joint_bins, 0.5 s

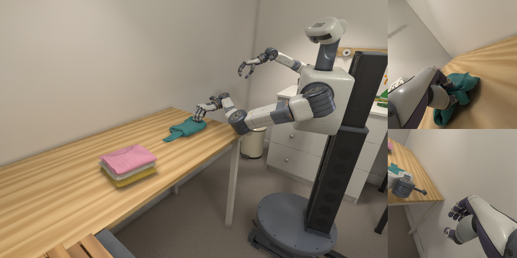R joints 123 98 -98 126 -87 54 -171, 462 -354 1026, 35 14 -93, 86 35 37, 27, tips 15 26 124, 21 67 125, 4 68 126, -12 68 122, -27 70 109. L joints 61 -7 -71 63 -17 -115 94, 655 25 813, 36 44 -83, -52 -64 -56, 3, tips 15 -35 125, 21 -55 127, 3 -53 126, -12 -48 121, -28 -49 109. Torso joints 558. Base. Camera 207 1147 1315, 34 -84 -42, -92 -38 1

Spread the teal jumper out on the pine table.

128 128 129 128 128 129 128 70 128 128 128 128 128 128 128 128 128 128 128 128 128 128 128 128 132 129 141 134 128 123 67 124 167 143 130 99 135 128 107 132 127 110 130 128 113 128 127 128 128 128
